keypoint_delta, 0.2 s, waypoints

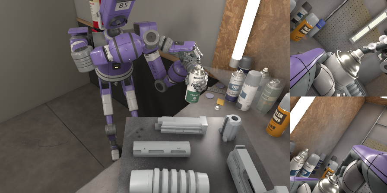R 221 406 761, 59 80 -11, 78 -60 -20, 0, tips 21 44 80, 16 55 127, 6 44 74, -10 40 67. L 215 495 727, -53 9 -84, -85 -3 53, 30, tips 10 -18 122, 19 -66 123, 3 -60 124, -12 -68 122. Camera 689, 0 61 79, 100 1 0

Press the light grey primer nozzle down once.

R505509497495504500496505500t500500500i501492498m500500500r500500500 L497487502515505492490503508t509462489i501524493m501510496r501506499
